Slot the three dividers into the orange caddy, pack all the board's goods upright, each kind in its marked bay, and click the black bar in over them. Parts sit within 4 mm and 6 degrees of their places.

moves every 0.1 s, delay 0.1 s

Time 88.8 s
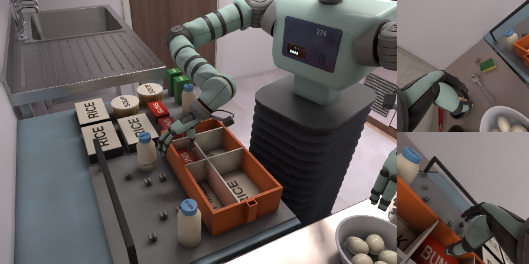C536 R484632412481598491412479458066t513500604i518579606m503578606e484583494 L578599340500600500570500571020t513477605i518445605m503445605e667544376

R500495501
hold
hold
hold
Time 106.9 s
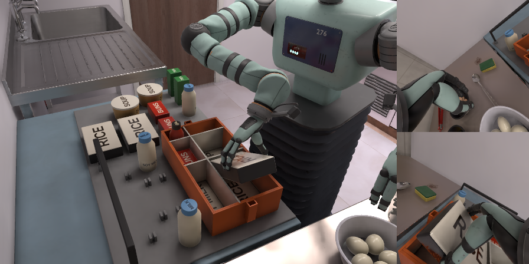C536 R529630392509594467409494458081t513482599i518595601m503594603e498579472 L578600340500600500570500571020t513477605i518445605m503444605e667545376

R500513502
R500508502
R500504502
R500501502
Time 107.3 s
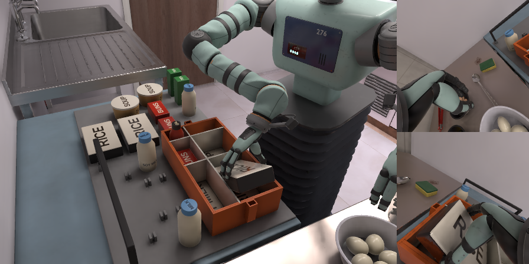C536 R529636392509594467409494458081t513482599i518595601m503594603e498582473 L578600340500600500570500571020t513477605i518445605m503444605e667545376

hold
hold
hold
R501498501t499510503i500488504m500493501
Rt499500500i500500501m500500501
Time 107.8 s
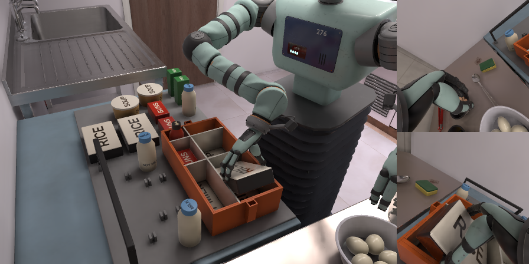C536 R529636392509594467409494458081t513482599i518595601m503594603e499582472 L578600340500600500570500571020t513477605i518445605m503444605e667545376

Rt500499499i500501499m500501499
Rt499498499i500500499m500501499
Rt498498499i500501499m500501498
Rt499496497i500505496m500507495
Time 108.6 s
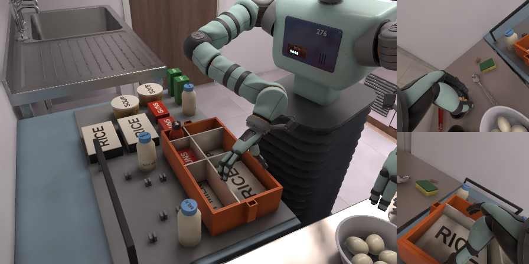C536 R529636392509594467409494458081t512476595i518602596m504602597e499582472 L578600340500600500570500571020t513477605i518445605m503444605e667545376

Rt501500500m500501500
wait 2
R500495502t500505503i500494504m500494504
R500491502t500511506i500489507m500488507
R499486503t500512506i500488507m500487507e498489499
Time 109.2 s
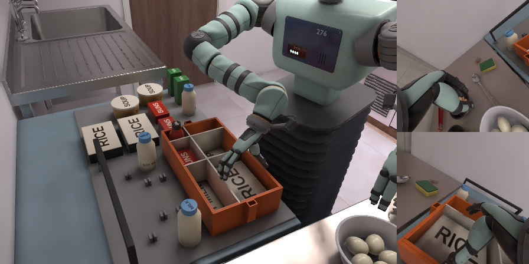C536 R529635392509594467409494458081t512480598i518597600m504598601e498581472 L578600340500600500570500571020t513477605i518445605m503444605e667545376

R497481505t500508505i500487506m500488505
R492479511501500501500t500504503i500487503m500488502
R486481520503500501500t500503502m500491501
R477484531504500501500t500506502m500495500
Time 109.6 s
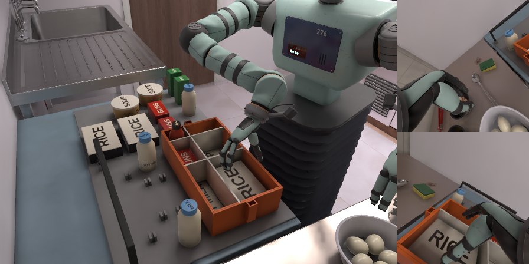C536 R526627397508595469409494458081t512488603i518581605m504583605e494575476 L579600340500600500570500571020t513477605i518445605m503444605e667545376

R471486541505500502500m500498500
R465488548507500502500m500499500
R461491552508500502500t500505500
R460493554508500502500t500505501i500498501m500499500
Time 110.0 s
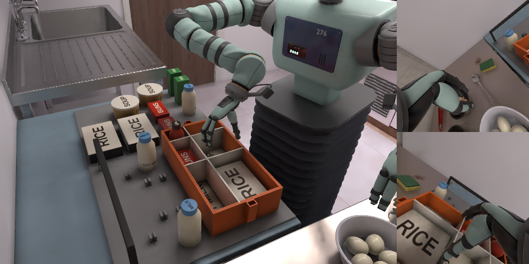C536 R511622417506597477410495457074t513494605i518580605m504581605e482569494 L578599340500600500570500571020t513477605i518445605m503444605e667545376

R461495555508500502500t500515502i500491501m500495500
R461498555508501502500t500501500i500499500m500499500
R460500555508501502500t500509501i500495500m500497500e491487558
R460502555509500502500t500495499i500506500m500502500
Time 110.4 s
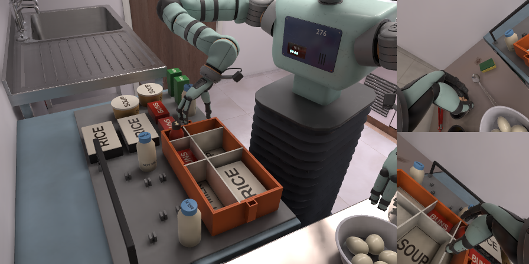C536 R493622441503599487410497457063t512502606i518576606m504579605e475564519 L578599340500600500570500571020t513477605i518445605m503444605e667545376

R461504553508500502500t500496499i500505500
R465509547507500502500
R471513540506500502500i500501499
R479519529504501501500
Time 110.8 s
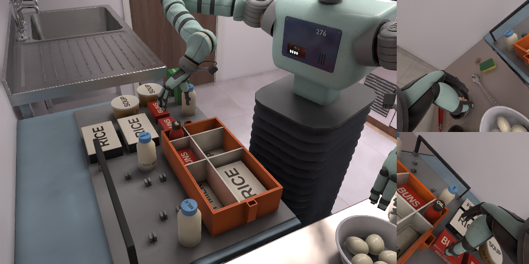C536 R478626462500600497410499457069t512498605i518581606m504580605e477562542 L578599341500600500570500571020t513477605i518445605m503444605e667545376

R486525519503501501500
R493528510
R498527504
R501520502500500500500
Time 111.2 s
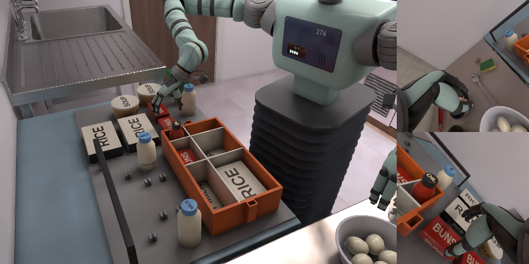C536 R474638467500600500410500457070t512498605i518580605m504580605e477568545 L578599340500600500570500571020t513477605i518445605m503445605e667545376

R501512501
R501505501
hold
hold
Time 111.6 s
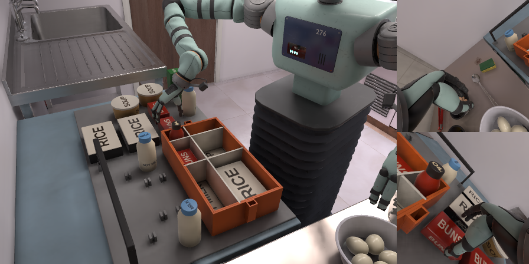C536 R474642467500600500410500457070t512498605i518580605m504580605e477570545 L578599340500600500570500571020t513477605i518445605m503444605e667545376

hold
hold
hold
R500499500
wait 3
R501501501
R501504501
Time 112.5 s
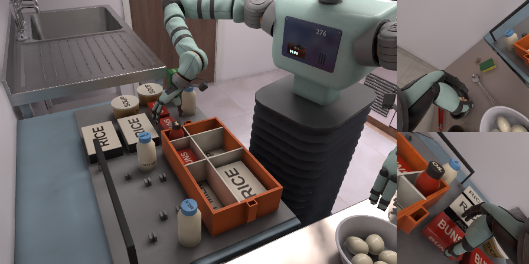C536 R474642467500600500410500457070t512498605i518580605m504580605e477570544 L578599340500600500570500571020t513477605i518445605m503444605e667545376

R500508501
R500511500500499500500
R501512500e499505496
R501512501
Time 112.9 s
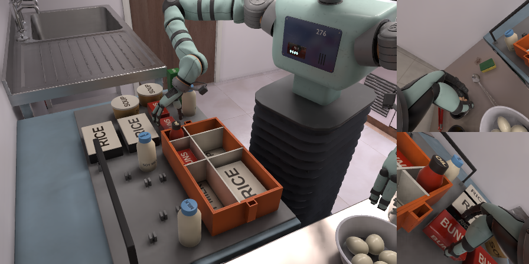C536 R474647467500600501410500457070t512498605i518580605m504580605e477573543 L578599340500600500570500571020t513477605i518445605m503444605e667545376

R500508501
R500505501
hold
R501499501
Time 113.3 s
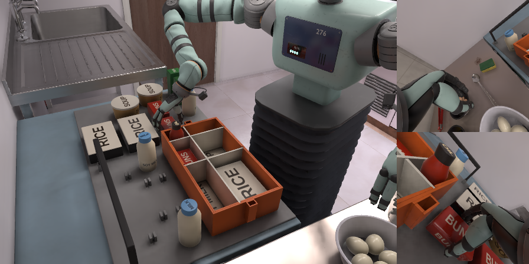C536 R474650467500600501410500457070t512498605i518580605m504580605e477575543 L578599340500600500570500571020t513477605i518445605m503444605e667545376

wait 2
Rt500502500i500496500m500497500
Rt500504500i500494500m500495500
Ri500494500
Rt500504500i500494500m500495500
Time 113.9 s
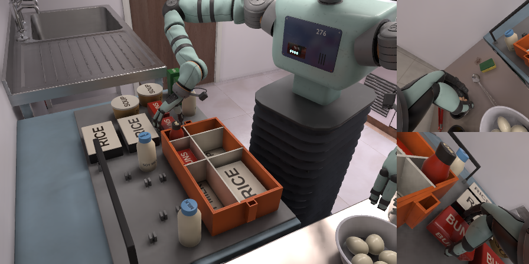C536 R474650467500600500410500457063t512501605i518576605m504577605e477575543 L578599340500600500570500571020t513477605i518445605m503445605e667545376

Rt500504500i500494500m500495500
Ri500494500m500495500
Rt500504500i500499500m500495500
Rt500499500m500495500
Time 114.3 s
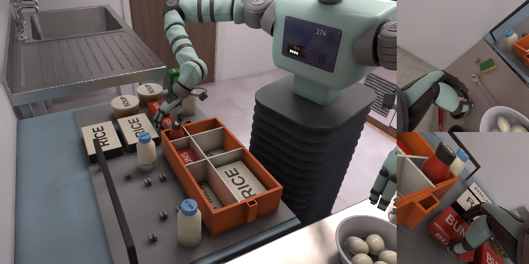C536 R474650467500600500410500457054t512504605i518570605m504571605e477575543 L578599340500600500570500571020t513477605i518445605m503444605e667545376

Ri500499500m499500500
Rt500507500i500494500m500498499
Rt501516499i500490499m500496499
Rt501521498i500487499m500494499
R500498501
R500492501t501520498i499486498m500492499
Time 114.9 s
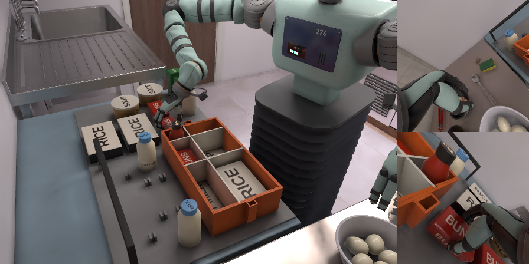C536 R474650467500600500410500457051t513506605i518569605m503570605e477575543 L578599340500600500570500571020t513477605i518445605m503444605e667545376

R501484501
R501473501
R501462501
R501455499
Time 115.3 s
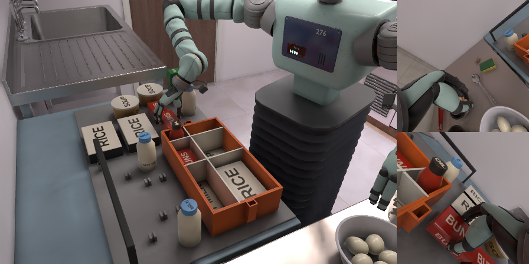C536 R474639467500600500410500457050t513506605i517568605m503569605e477568545 L578599340500600500570500571020t513477605i518445605m503444605e667545376

R501455497
R503458493
R505461487e499480489
R508467480e497483479
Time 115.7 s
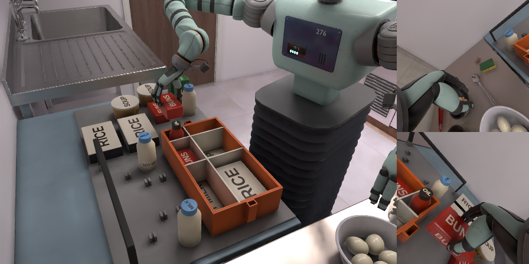C536 R475621463500600500410500457050t513506605i517568605m503569605e478559544 L578599341500600500570500571020t513477605i518445605m503444605e667545376

R510471475
R512476470
R513480467
R513484466
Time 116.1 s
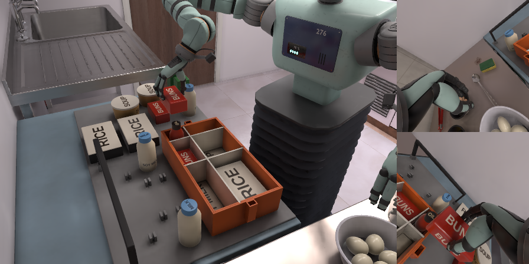C536 R480611450500600501410500457050t513506605i517568605m503569605e476554530 L578599340500600500570500571020t513477605i518445605m503444605e667545376

R513487466
R514490467
R514494467
R513499468
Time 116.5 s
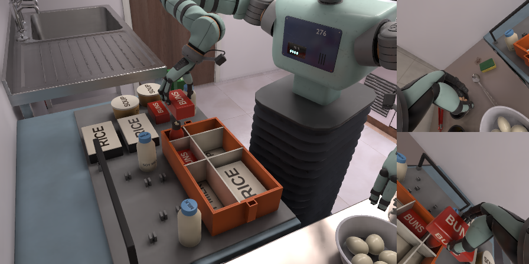C536 R486607435500600501410500457050t513506605i517568605m503569605e477552513 L578599340500600500570500571020t513477605i518445605m503444605e667545376

R512502469499500500500
R510507474
R508513479
R506519486t500520498
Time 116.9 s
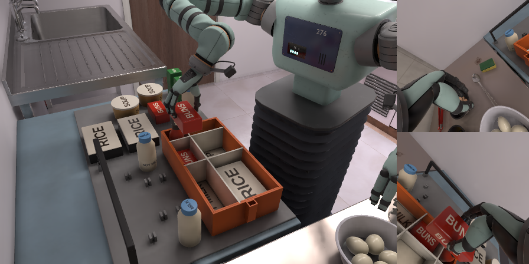C536 R490611422500600501410500457050t513506605i517568605m503569605e480555500 L578600340500600500570500571020t513477605i518445605m503444605e667545376

R504524492
R502526498
R501525501
R500518502
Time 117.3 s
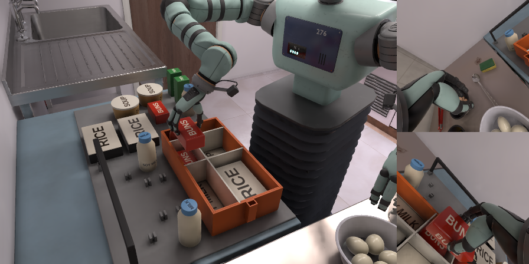C536 R492623419500600501410500457050t512506605i517568605m503569605e481563496 L578599340500600500570500571020t513477605i518445605m503444605e667545376

R500510502
R500504501
hold
hold
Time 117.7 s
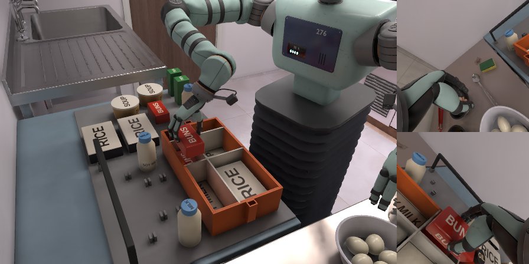C536 R491626419500600500410500457050t512506605i517568605m503569605e481565496 L578599340500600500570500571020t513477605i518445605m503444605e667545376

hold
hold
hold
R500498503
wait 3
R500498501500501500500
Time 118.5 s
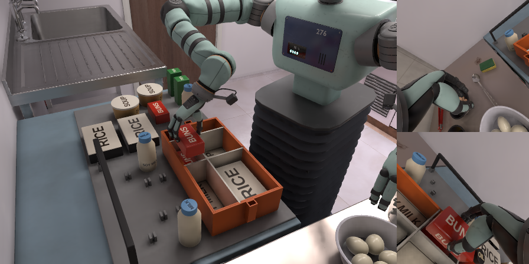C536 R491626420500600500410500457050t512506605i517568605m503569605e481565496 L578599340500600500570500571020t513477605i518445605m503445605e667545376

R500499501
R500502501
R500505501500501501500
R500510501
